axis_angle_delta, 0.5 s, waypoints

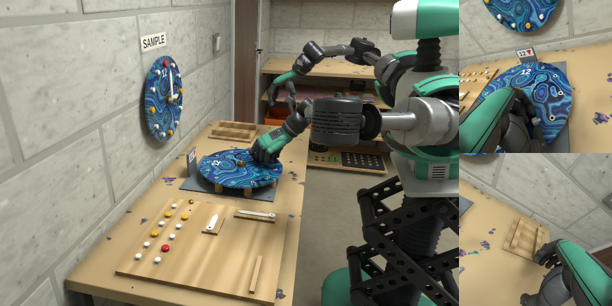R 470 -214 155, -1 0 -100, 96 -27 -1, 60, tips 15 9 124, 21 84 126, 4 85 125, -12 85 121, -28 87 109. L 487 51 41, 15 -26 -95, -86 -50 0, 11, tips 18 -28 107, 17 -66 108, 7 -43 74, -10 -40 66, -21 -39 60. Base. Camera 349 1050 528, 23 -88 -42, -97 -25 0

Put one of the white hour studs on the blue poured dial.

right position: 0.0 0.0 0.0; rotation: -0.13 -0.47 0.87 0.1; gripper: 6.0; thumb: -0.1 -0.1 0.0; index: 0.0 0.0 0.0; middle: 0.0 0.0 0.0; ring: 0.0 0.0 0.0; little: 0.1 0.0 0.0
left position: 0.0 0.0 0.0; rotation: 0.83 0.52 0.19 0.1; gripper: 0.2; thumb: 0.0 -0.4 0.0; index: 0.1 0.9 0.0; middle: 0.0 0.1 -0.1; ring: 0.0 0.0 0.0; little: 0.0 0.0 0.0
base: 0.0 0.0 0.0
